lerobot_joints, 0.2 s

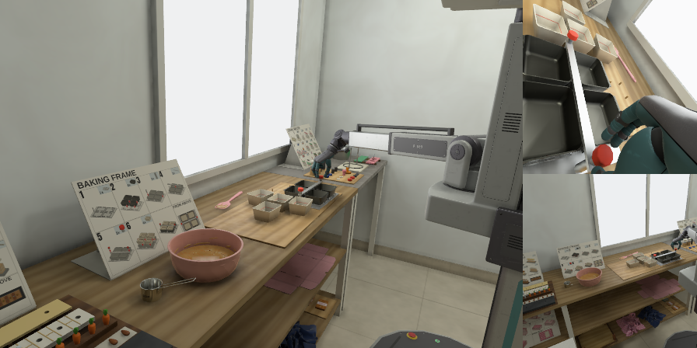R joints 23 85 259 37 -81 -87, 773 -177 96, 0 0 -100, 50 86 1, 33, tips 15 23 122, 23 71 123, 6 71 123, -8 31 78, -18 32 70. Torso joints 686. Base. Camera -222 1418 570, 64 -72 -25, -74 -67 4
{"j1.pos": 22.5, "j2.pos": 84.5, "j3.pos": 258.6, "j4.pos": 37.4, "j5.pos": -80.9, "j6.pos": -87.3, "grip.pos": 35, "thumb_x.pos": 15.3, "thumb_y.pos": 23.4, "thumb_z.pos": 121.9, "index_x.pos": 23.4, "index_y.pos": 71.3, "index_z.pos": 122.8, "middle_x.pos": 6.2, "middle_y.pos": 71.3, "middle_z.pos": 122.6, "ring_x.pos": -8.3, "ring_y.pos": 31.3, "ring_z.pos": 78.3, "little_x.pos": -18.0, "little_y.pos": 32.2, "little_z.pos": 70.1, "t1.pos": 686.3, "forward.pos": 0.0, "left.pos": 0.0, "turn_left.pos": 0.0}

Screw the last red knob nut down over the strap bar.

{"j1.pos": 22.5, "j2.pos": 84.5, "j3.pos": 258.6, "j4.pos": 37.5, "j5.pos": -80.9, "j6.pos": -87.2, "grip.pos": 26, "thumb_x.pos": 15.3, "thumb_y.pos": 28.4, "thumb_z.pos": 121.9, "index_x.pos": 23.4, "index_y.pos": 67.3, "index_z.pos": 122.8, "middle_x.pos": 6.2, "middle_y.pos": 67.3, "middle_z.pos": 122.6, "ring_x.pos": -8.2, "ring_y.pos": 31.0, "ring_z.pos": 77.4, "little_x.pos": -17.9, "little_y.pos": 32.4, "little_z.pos": 70.6, "t1.pos": 686.3, "forward.pos": 0.0, "left.pos": -0.2, "turn_left.pos": 0.0}
